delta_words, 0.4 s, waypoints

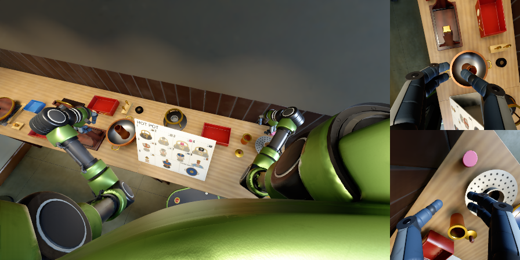R 423 811 420, 5 100 2, 50 -1 -86, 46, tips 0 -32 145, 12 31 147, -12 31 147. L -510 638 343, -30 94 17, 50 0 87, 21, tips 0 19 145, 12 -18 147, -12 -18 147. Base. Camera 907, 0 90 44, 100 0 0

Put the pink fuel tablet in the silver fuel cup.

R right 92 down 36 away 5 tipnear 1 cw 10 tipleft 3 open 1t500500500i500500500m500500500 L right 1 open 1t500500500i500500500m500500500 B500500500
